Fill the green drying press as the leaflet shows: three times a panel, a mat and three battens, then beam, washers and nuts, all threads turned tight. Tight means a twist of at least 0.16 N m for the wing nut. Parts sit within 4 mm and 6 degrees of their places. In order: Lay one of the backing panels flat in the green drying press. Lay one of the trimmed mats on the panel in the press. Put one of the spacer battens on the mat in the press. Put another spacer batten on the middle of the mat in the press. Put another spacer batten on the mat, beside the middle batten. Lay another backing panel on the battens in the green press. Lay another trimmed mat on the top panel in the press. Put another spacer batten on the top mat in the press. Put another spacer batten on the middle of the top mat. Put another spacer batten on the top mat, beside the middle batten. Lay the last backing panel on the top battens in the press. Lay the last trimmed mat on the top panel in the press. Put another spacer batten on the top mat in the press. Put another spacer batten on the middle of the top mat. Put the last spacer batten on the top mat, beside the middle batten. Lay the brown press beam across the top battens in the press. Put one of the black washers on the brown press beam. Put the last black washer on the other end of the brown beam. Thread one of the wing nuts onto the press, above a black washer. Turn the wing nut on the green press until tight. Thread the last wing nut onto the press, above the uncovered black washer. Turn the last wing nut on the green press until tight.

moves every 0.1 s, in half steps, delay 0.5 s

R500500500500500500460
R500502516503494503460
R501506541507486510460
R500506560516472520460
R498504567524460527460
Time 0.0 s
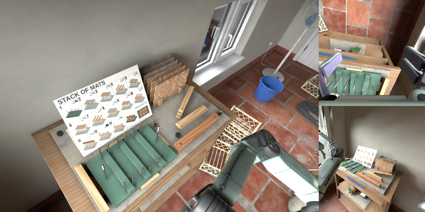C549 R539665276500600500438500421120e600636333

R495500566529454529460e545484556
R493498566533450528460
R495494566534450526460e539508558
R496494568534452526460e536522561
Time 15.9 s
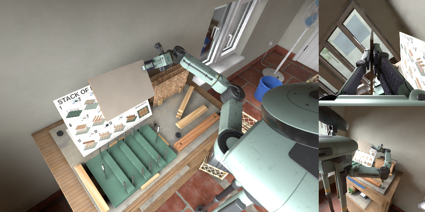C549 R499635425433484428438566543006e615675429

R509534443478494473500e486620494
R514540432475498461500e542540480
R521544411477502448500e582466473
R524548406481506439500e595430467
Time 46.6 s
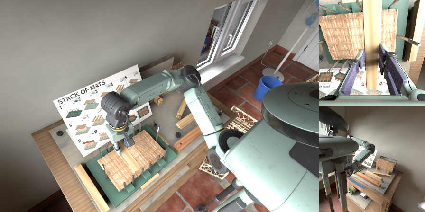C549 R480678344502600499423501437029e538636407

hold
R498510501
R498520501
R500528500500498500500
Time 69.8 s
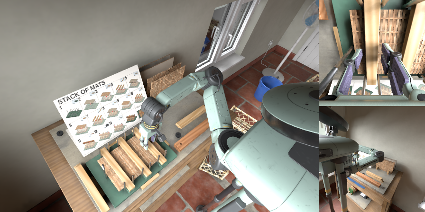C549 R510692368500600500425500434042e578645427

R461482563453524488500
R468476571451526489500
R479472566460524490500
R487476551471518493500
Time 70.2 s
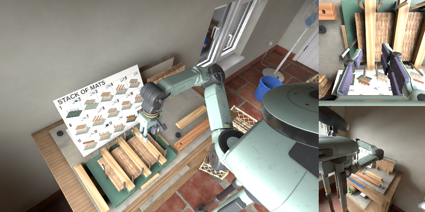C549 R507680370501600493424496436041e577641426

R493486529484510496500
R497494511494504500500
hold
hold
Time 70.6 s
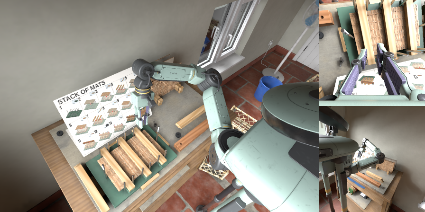C549 R500674385505590457412484456021e578652430

R500500500
B501498498
B502493494
B504486487
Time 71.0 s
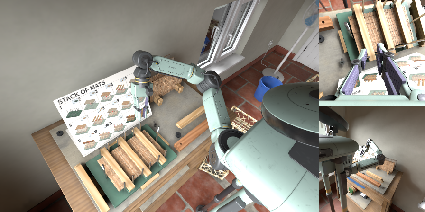C549 R499673388504588452411482459021e579654431

B507479481
B509472475
B511467470
B512463466
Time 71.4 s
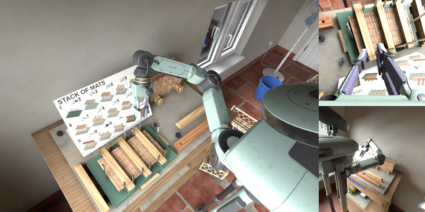C549 R500673390504588452410482460021e580654432

B512462465
B512461464
B512461464
B512461464
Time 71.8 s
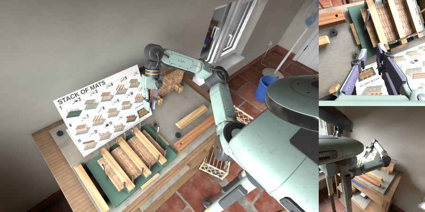C549 R513673409501588452408482466021e596654445

B511464467
B510469471
B508475477
B506482483
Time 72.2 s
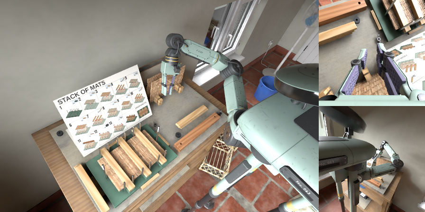C549 R535673435495588452404482476021e622654462

B504489489
hold
hold
hold
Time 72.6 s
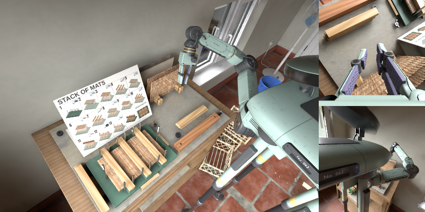C549 R556673456491588453403482485021e644654475

hold
hold
hold
hold
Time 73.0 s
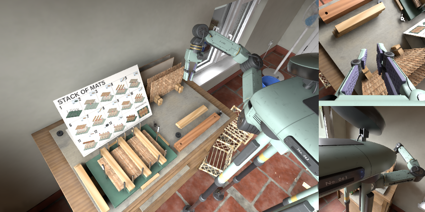C549 R560673459490588453402482487021e648654477

R499500513491502498500e501490498
R502496531482506497500e503486495
R506484552471518500500e506506500
R512472567460528505500e512526505
R515470583455534508500e512536507
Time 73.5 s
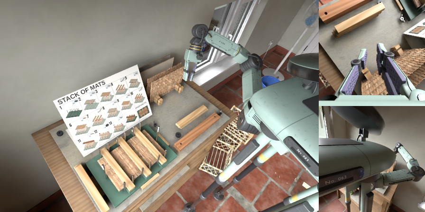C549 R560673459490588453402482487021e648654477

R512474596455536508500e506540507
R506484602455536510500e493542510
R501496608456536512500e484546511
R493518604456536512500e478552512
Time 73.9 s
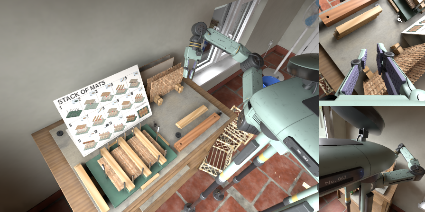C549 R561670467486579440402481499021e650655477

R482536600455538510500
R468554586455536510500
R460564573456536512500
R455564554458532512500
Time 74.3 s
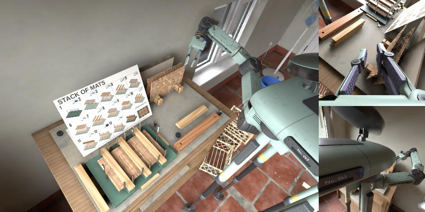C549 R563665491460550423408480535021e649664479

R454556536463526510500
R458540514475516509500
R467526501487510504500
R482510497
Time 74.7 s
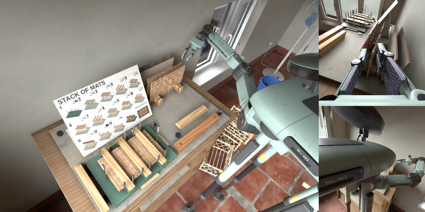C549 R558674509439523424421488560021e643679480

R495502497498502501500
hold
hold
hold
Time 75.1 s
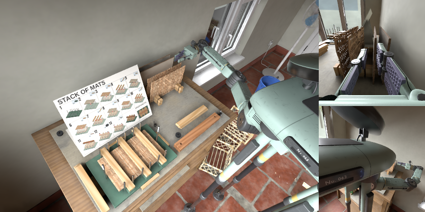C549 R550685515426501432432499574021e641691479

hold
R498500501
R498500499
hold
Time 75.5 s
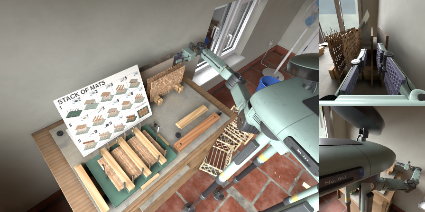C549 R548685515425500433433500575021e642692479

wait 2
R486500487
R473502476
R470502473
R475500478
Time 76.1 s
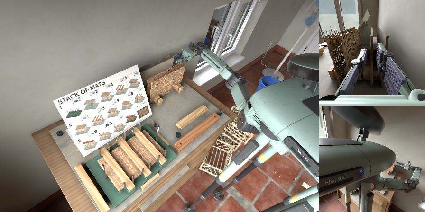C549 R548685515426500433433500574021e642692479

R486500487e506498498
hold
hold
hold
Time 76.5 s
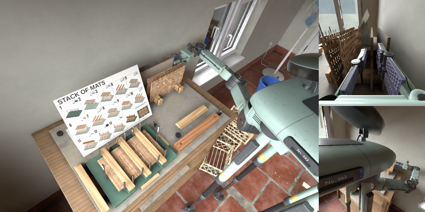C549 R543685511426500433433500574021e642693479

R500500500500500500479
R500500500
hold
hold
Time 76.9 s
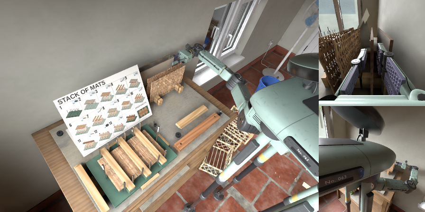C549 R542685509425500433433500575021e643693479

hold
hold
hold
hold
R500488500
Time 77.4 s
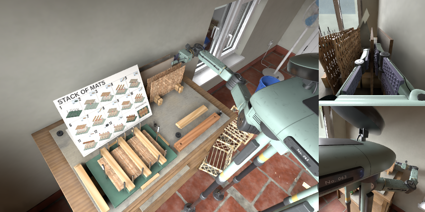C549 R542685509425500433433500575006e643693479

R500468500
R500438500
R500412500
R500398500
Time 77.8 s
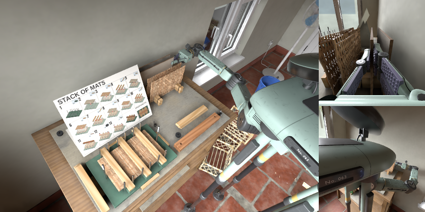C549 R542685509425500433433500575006e643693479

R500390500
R499394498e491442505
R500396500e490442501
R502412499e488450501
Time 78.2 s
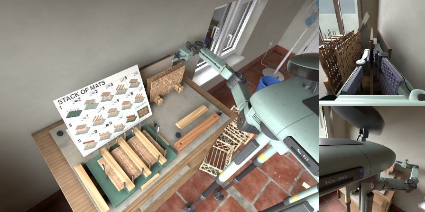C549 R542676509425501433433500575006e643687480

R500434500
R500462500
R500484500
hold
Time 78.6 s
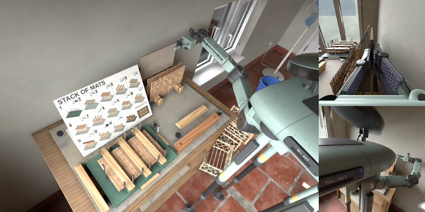C549 R542651509426501433433500574006e640674481

R500498500499500502500
hold
R506496498496502501500
R517490495491506498500
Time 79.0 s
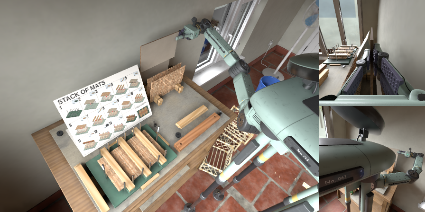C549 R542641509425501433433500575006e638669480

R528480494481508493500
R533470499471508485500
R537470492463508479500
R542480472457508472500
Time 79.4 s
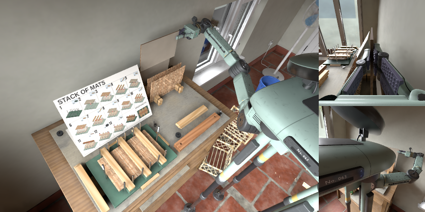C549 R542641509425500433433500575006e639669480

R547492452452504470500
R549506437449502466500e600490464
R544516434454502467500e595488459
R536522436460502469500e580484459
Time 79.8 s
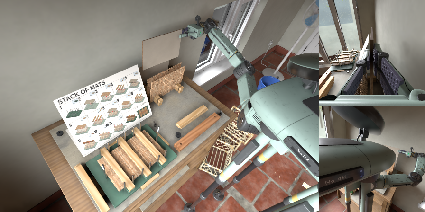C549 R549636508421496439440523577006e651669479

R530522444468500476500e563488464
R520518461478500481500e541492474
R513512478487500489500
hold
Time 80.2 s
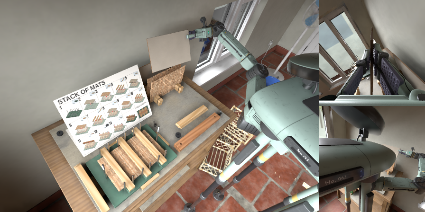C549 R557636497418495443451557566006e672667471

R501500498
hold
hold
B499502502
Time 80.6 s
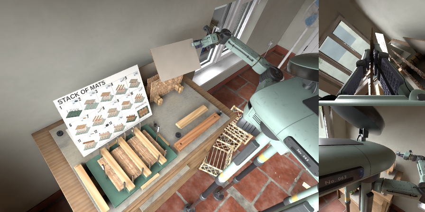C549 R563640487416498445464577553006e682665465

R500500500498500501500 B498507506
B495514512
B493520519
R497498497 B491527525
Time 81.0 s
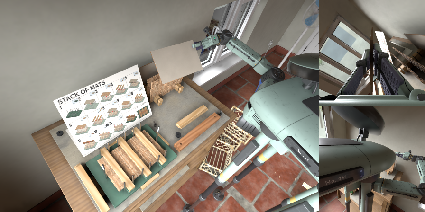C549 R563640486417498445464578552006e682665465

B489531529
B487535532
B486538535
B485540537
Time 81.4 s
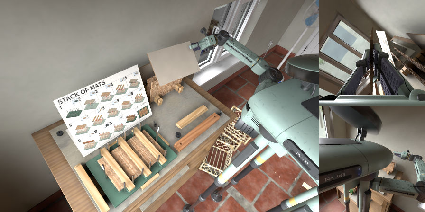C549 R554640479418499442463578551006e674665462

B485540537
B486538535
B487535533
B489531530
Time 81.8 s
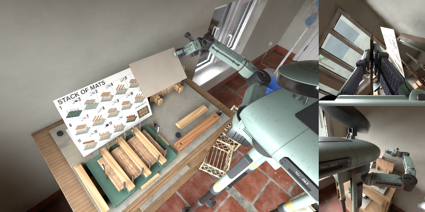C549 R530640458424499435458578547006e651665452

B490527526
B492522520
B495515514
B498508508
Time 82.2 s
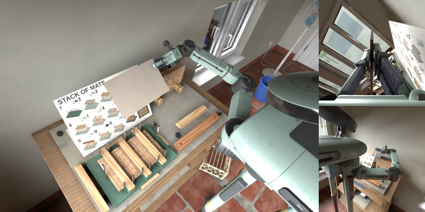C549 R506640430432499427453578542006e626665438

hold
hold
hold
hold
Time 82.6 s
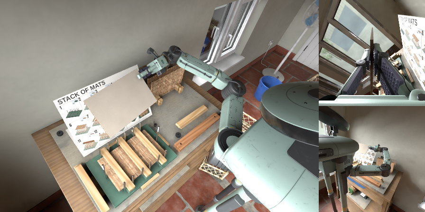C549 R493640413437499423451578539006e613665429

hold
R507508488495500495500
R518518474490502488500
R531532456483504476500
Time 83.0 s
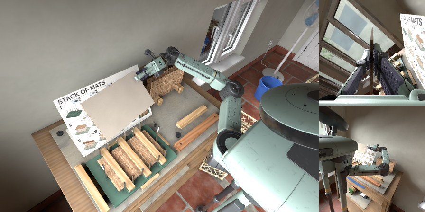C549 R492640413437499422451578539006e612665428

R543542438475506461500
R548554425470512452500e588458451
R548562418471516448500
R543566424474516451500
R536564436478514458500
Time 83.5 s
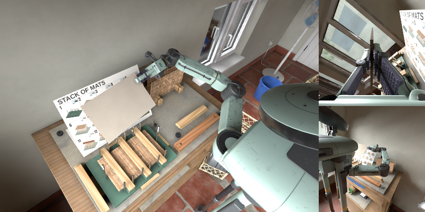C549 R494643409436499423456583536006e619665426

R525552456484510471500
R514538475491506484500
R506518490496502493500
R501506498
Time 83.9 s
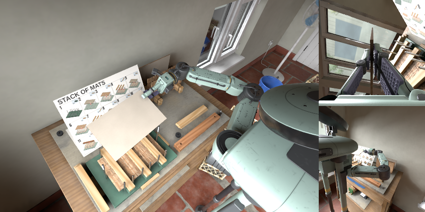C549 R505657391428509431496598518006e637655414

hold
hold
hold
hold
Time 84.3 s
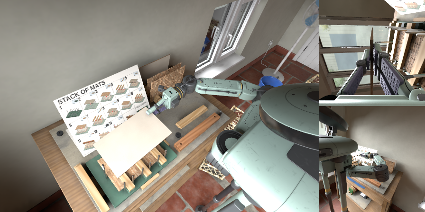C549 R509665384426515434511599511006e643651408

hold
R502498501
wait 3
R500516500
R500534500498502501500
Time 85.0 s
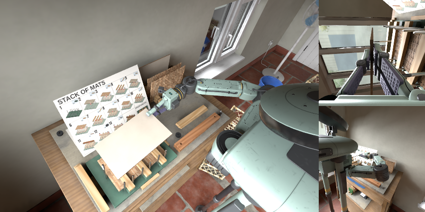C549 R509666384426516434512599510006e643651408

R500546500e502518506
R500554500
R501560498
R502558499
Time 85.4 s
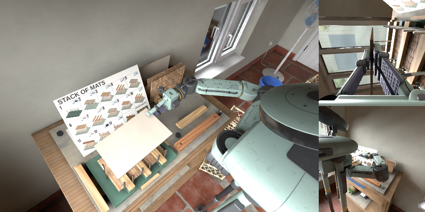C549 R509668384426516434512599510006e643651408

R500556500
R500554500
R500544500
R500530500
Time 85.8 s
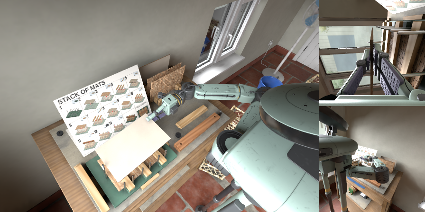C549 R509679384426515435512599510006e643657410

R500522500
R500518500
R500510500
hold
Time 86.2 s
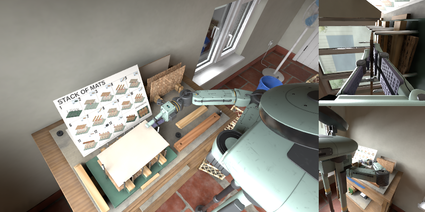C549 R509691384426515435512599510006e643663412

hold
R500500500502500499523
hold
hold
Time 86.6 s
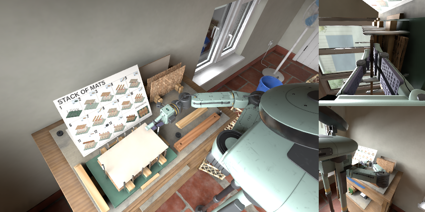C549 R509694384426515435511599510006e642666413

hold
hold
hold
hold
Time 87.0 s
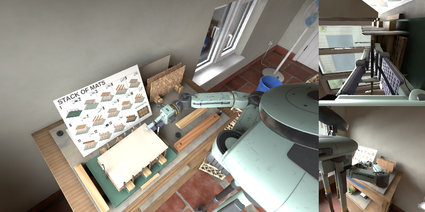C549 R509694384426515435511599510014e642666413

Re502520499
Re508548500
Re512562497
hold
hold
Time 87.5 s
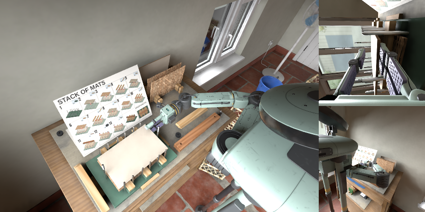C549 R509694384426515435511599510029e642666413

hold
hold
R500504500509500489500
R500508500519500478500e493514506
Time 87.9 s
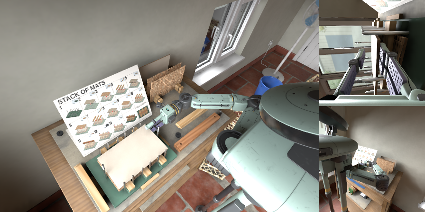C549 R509694384426515435511599510029e644675412

R500512500522500475500
R499514504522502475500e488496510
R500514500521500478500e484458511
R500514500517500481500e485436506
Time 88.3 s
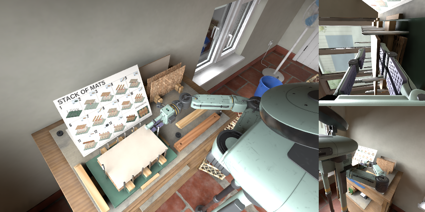C549 R509695384427523436517597515029e643671413

R500512500520500476500e474404503
R500504500524500473500
R505498503516500481500
R513498509507500494500
